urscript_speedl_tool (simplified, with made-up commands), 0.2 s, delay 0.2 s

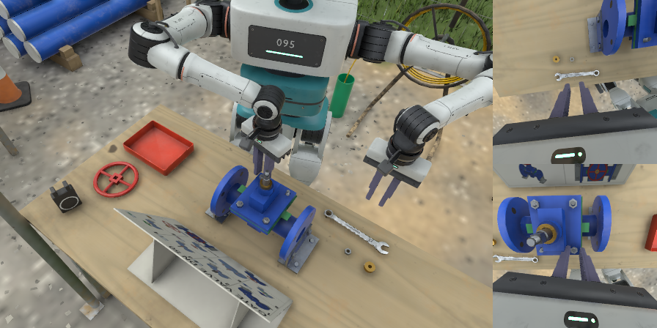R 65 787 602, 0 100 0, -71 0 71, 23. L 351 749 503, 0 100 0, -81 0 58, 23. Base. Camera 962, 2 78 63, 100 -3 0

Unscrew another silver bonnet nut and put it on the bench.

right: speedl(in_tool([-0.001, -0.008, 0.023, 0.01, 0.00, 1.14]), a=5)
right: rq_move(209)
left: speedl(in_tool([0.000, 0.000, 0.000, 0.00, 0.00, 0.00]), a=5)
left: rq_move(209)
set_base([0.000, 0.000, 0.00])
